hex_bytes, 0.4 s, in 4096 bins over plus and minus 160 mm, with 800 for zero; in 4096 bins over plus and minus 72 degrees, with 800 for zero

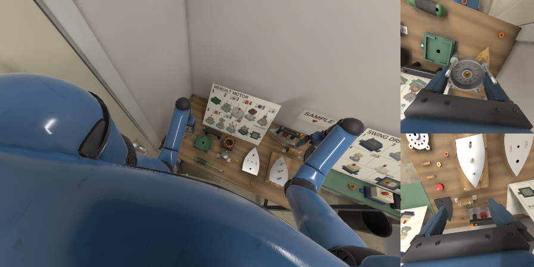R 571 691 265, 0 100 0, -91 0 42, 94. L -81 756 425, -1 100 0, -95 -1 32, 77. Base. Camera 903, 0 89 46, 100 0 0

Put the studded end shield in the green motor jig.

8008008008008008000008613F599480C8058B14C48008037FF
